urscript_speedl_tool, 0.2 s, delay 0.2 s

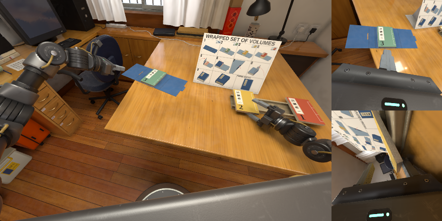R 456 490 419, -49 15 86, -5 98 -20, 73. L -237 368 589, 58 56 59, 72 0 -70, 0. Base. Camera 542, 0 78 63, 100 0 0

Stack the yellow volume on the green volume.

speedl(in_tool([0.001, -0.003, 0.003, 0.00, -0.02, -0.01]), a=5) # right
rq_move(180) # right
speedl(in_tool([0.000, 0.000, 0.000, 0.00, 0.00, 0.00]), a=5) # left
rq_move(255) # left
set_base([0.000, 0.000, 0.00])
